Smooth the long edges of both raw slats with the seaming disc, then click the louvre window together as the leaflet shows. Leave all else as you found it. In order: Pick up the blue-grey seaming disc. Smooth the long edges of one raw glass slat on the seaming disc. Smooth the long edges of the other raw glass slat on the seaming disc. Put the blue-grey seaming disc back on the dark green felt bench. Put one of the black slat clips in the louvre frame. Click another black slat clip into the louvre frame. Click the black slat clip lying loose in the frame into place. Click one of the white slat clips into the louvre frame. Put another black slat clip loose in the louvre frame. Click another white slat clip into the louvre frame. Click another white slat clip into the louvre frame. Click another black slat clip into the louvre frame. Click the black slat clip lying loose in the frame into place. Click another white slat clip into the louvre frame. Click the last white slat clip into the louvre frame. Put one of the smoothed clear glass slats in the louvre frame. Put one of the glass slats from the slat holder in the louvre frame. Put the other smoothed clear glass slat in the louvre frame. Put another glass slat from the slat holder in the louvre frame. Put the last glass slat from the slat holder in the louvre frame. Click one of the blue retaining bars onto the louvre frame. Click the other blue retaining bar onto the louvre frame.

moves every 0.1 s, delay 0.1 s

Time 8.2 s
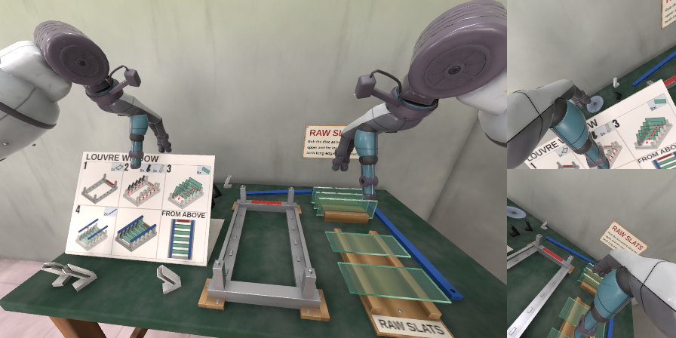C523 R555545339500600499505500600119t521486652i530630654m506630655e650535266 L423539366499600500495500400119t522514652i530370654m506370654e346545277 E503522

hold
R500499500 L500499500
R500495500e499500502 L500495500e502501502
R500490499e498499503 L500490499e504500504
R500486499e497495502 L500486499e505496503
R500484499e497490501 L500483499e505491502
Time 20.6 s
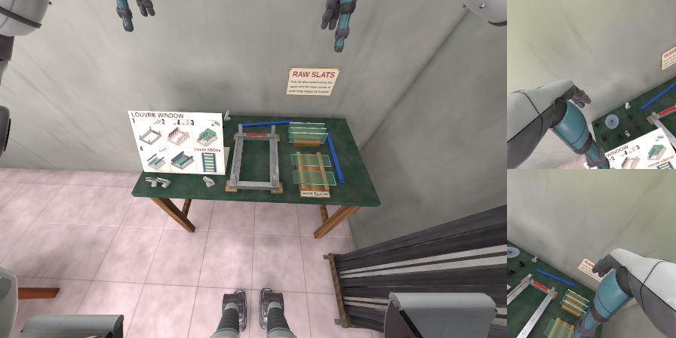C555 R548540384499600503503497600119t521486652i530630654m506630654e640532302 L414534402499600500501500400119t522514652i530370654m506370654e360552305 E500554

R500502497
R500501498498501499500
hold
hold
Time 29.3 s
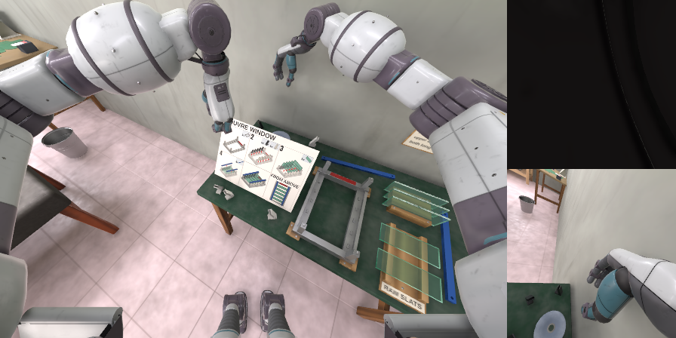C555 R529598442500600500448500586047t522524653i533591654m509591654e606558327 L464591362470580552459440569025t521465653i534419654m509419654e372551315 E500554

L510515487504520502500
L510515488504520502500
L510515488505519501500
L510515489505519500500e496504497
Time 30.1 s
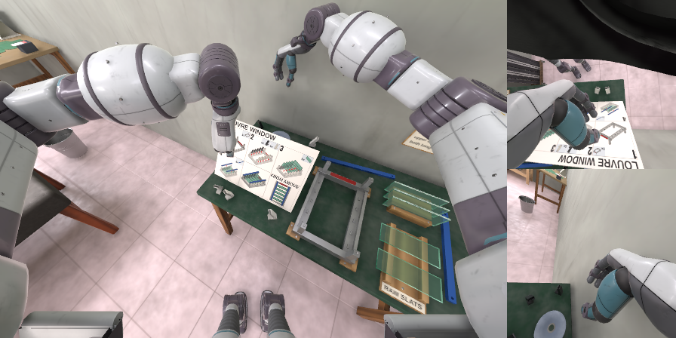C555 R529598442500600500448500586047t522524653i533591654m509591654e606558327 L475603353504570571504429570025t521465653i534419654m509419654e370557313 E500554

L510515489505519499500
L510515490504520499500
L510516489504520498500e492516489
L509515489504518498500e492517489
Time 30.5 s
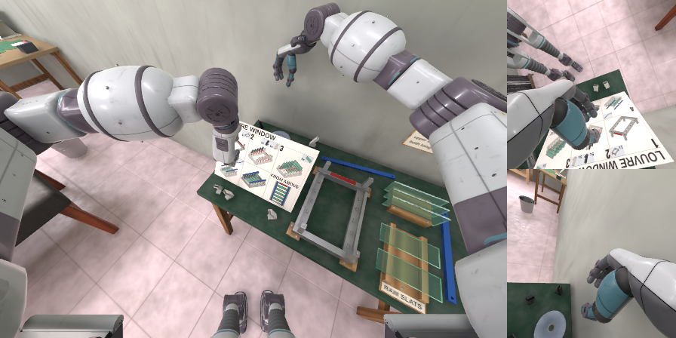C555 R529598442500600500448500586047t522524653i533591654m509591654e606558327 L480610349525566571522425562025t521465653i534419654m509419654e367561310 E500554

L506510492503512498500
hold
hold
hold
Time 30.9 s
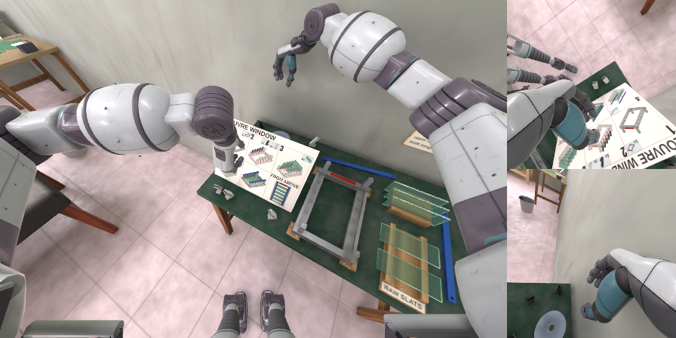C555 R529598442500600500448500586047t522524653i533591654m509591654e606558327 L483613346536563569529422555025t521465653i534419654m509419654e366564308 E500554

hold
hold
R499519500
R500538500
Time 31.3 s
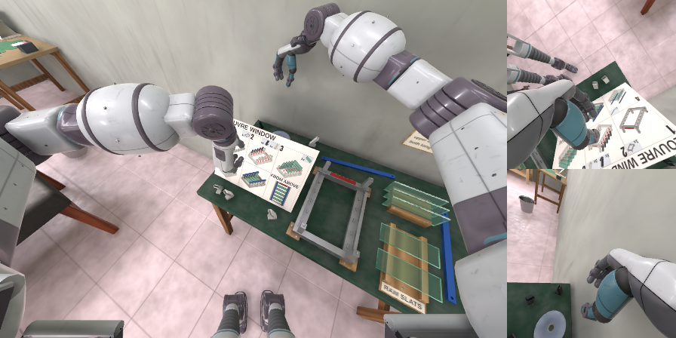C555 R529598442500600500448500586047t522524653i533591654m509591654e606559326 L482613346536563569529422556025t521465653i534419654m509419654e366564308 E500554

R500553500e500522496
R501549501e499520496 L501500501
R500548501e498520495
R500549499e496522495 L500500500
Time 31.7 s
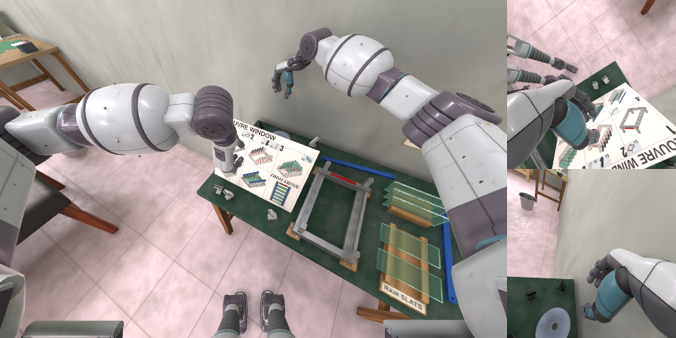C555 R529618442500600499448501586047t522524653i533591654m509591654e605568325 L482613346536563569529422556025t521465653i534419654m509419654e366564308 E500554

R500550499e495522496
R500549500e494522496
R500549500e493522496
R500550500e491522496
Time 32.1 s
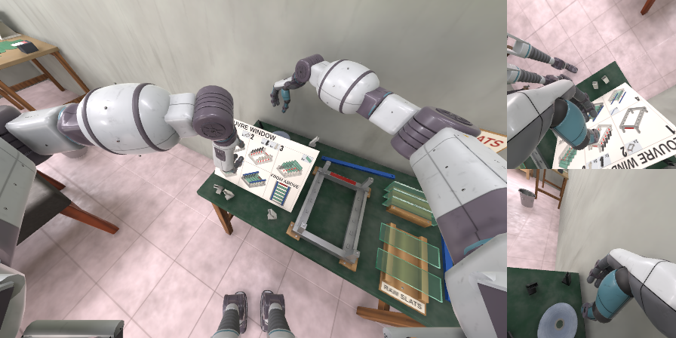C555 R529635442500600499448501586047t522524653i533591654m509591654e603575324 L482613346536563569529422556025t521465653i534419654m509419654e366564308 E500554

R500548500e490521497
R500548500e488521497
R500550499e487522497
R499546500e487520497
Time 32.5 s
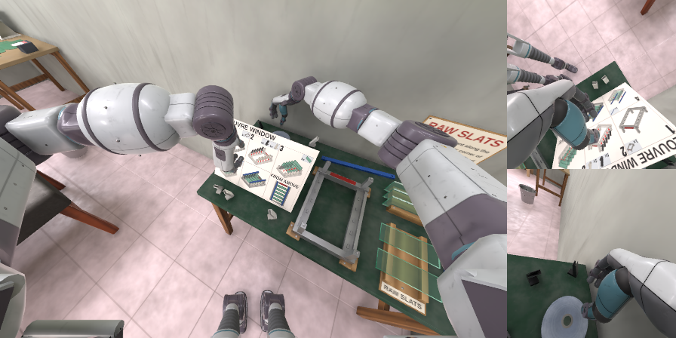C555 R529658442500600499448501586047t522524653i533591654m509591654e597586323 L482613346536563569529422556025t521465653i534419654m509419654e366564308 E500554

R500529500e492512498
R500513499
hold
hold
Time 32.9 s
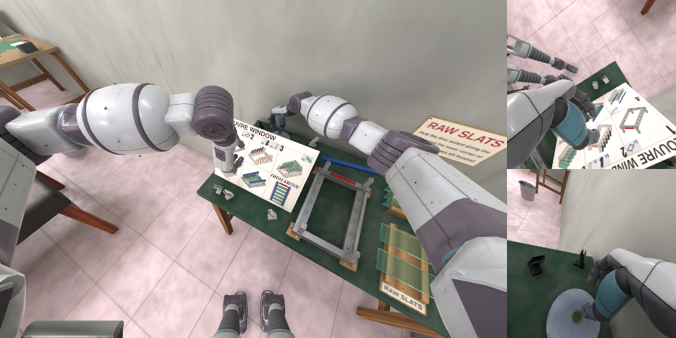C555 R529668441500600499448500586047t522524653i533591654m509591654e595589322 L482613346536563569529422556025t521465653i534419654m509419654e366564308 E500554

hold
hold
R500508501
R499516500
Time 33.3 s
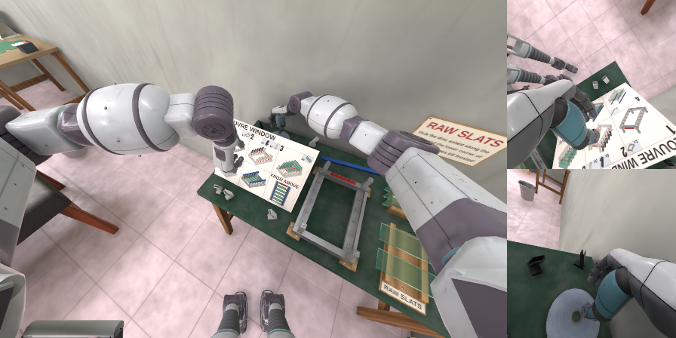C555 R529668441500600500448500586047t522524653i533591654m509591654e595589322 L482613346536563569529422556025t521465653i534419654m509419654e366564308 E500554

R499519499500500499500
R500515500501500499500
R500513500
R500513499
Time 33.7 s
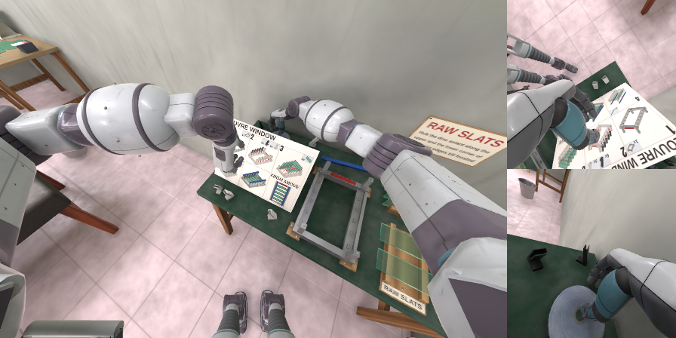C555 R529675441501600500448500586047t522524653i533591654m509591654e592592322 L482613346536563569529422556025t521465653i534419654m509419654e366564308 E500554

R499507500
hold
R500501500
Rt500502500i500499500m500498500
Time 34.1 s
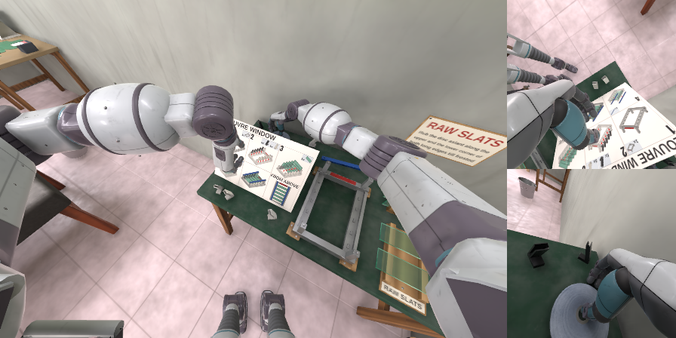C555 R529678441501600500448500586047t522524653i533591654m509591654e591593322 L482613346536563569529422556025t521465653i534419654m509419654e366564308 E500554

Rt500505500i500496500m500495500
hold
Rt500505500i500496500m500495500
Rt500505500i500496500m501500500
Ri500501500m500501500
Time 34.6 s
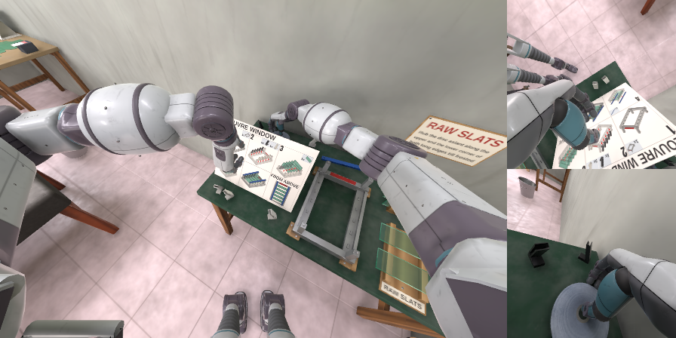C555 R529678441501600500448500586039t522528653i534586655m509587655e591593322 L482613346536563569529422556025t521465653i534419654m509419654e366564308 E500554

Rt500501500i501500500m500499500
Rt500510498i500495499m499494499
Rt501515497i499492499m500491498
Rt501512497i499494499m500494498
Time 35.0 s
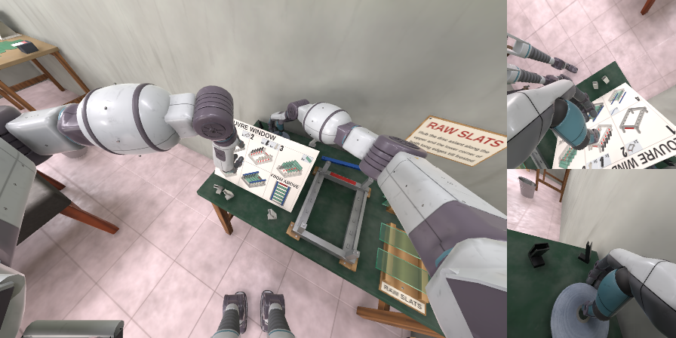C555 R529678441501600500448500586036t522529653i534585654m509586655e591593322 L482613346536563569529422556025t521465653i534419654m509419654e366564308 E500554

Rt501514497i499494499m500493498
hold
hold
hold
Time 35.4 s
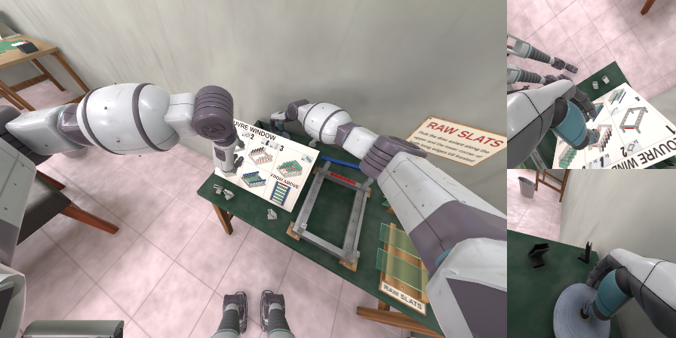C555 R529678441501600500448500586031t522532653i533581654m509585655e591593322 L482613346536563569529422556025t521465653i534419654m509419654e366564308 E500554

Rt501513497i500497499m499492497
hold
Rt501515497i499496499
hold
Rt501517496i499495499m500491497
R501501501
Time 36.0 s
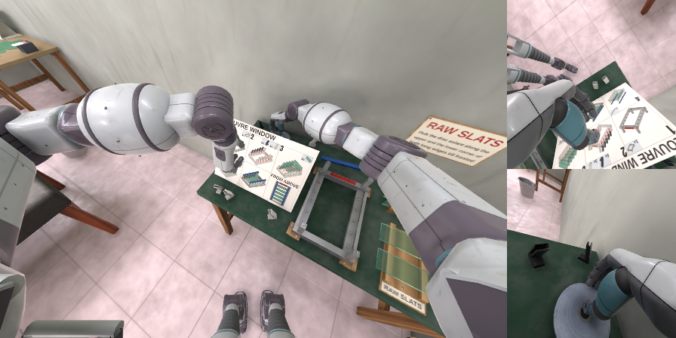C555 R529678441501600500448500586031t522532653i533581654m509585655e591593322 L482613346536563569529422556025t521465653i534419654m509419654e366564308 E500554

R501496501t502518495i500494498m500490496
R500489501t502519495m500489496
R500476501
R499464500t502521494i499493498m499488496e514483502
R500453499e517478502
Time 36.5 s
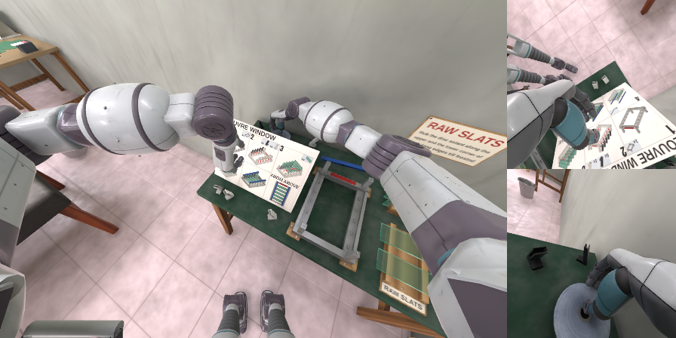C555 R529671441501600500448500586031t522532653i534581654m510586655e595589322 L482613346536563569529422556025t521465653i534419654m509419654e366564308 E500554

R500447499t502523493i499492498e517476502
R500444500e515476503
R500445500t502524493i499491498m499487495e513476503
R499445500e511476504
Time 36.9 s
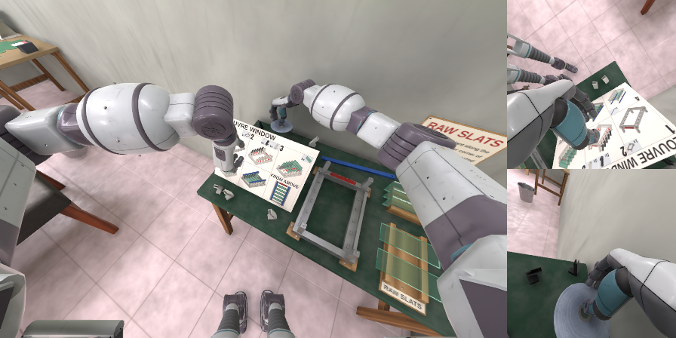C555 R529650441501600501448500586031t522532653i533581654m509586655e601580323 L482613346536563569529422556025t521465653i534419654m509419654e366564308 E500554

R500443500e509474504
R500443500e507475504
R500443500e506475504
R500444500e505475505
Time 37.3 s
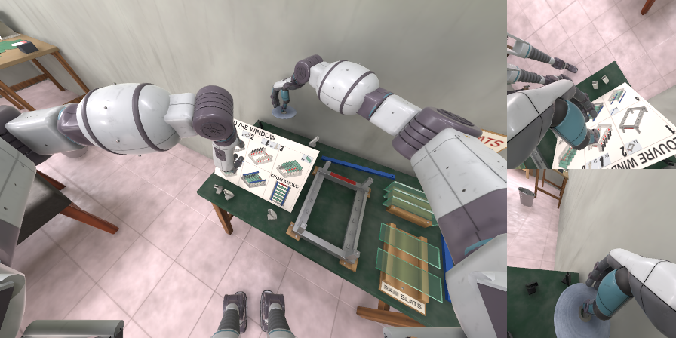C555 R529627442501600501448500586031t521532653i533581654m509586655e605570324 L482613346536563569529422555025t521465653i534419654m509419654e366564308 E500554

R500444500e503474505
R499443500e502474505
R499447500e500475505
R500467500
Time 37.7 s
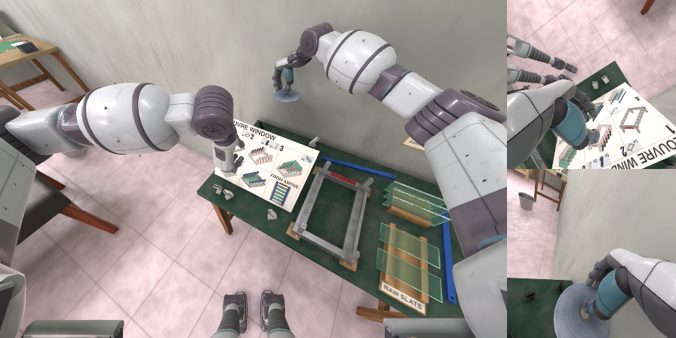C555 R529604441501600501448500586031t521532653i533581654m509586655e606560326 L482613346536563569529422556025t521465653i534419654m509419654e366564308 E500554

R500486500
hold
hold
hold
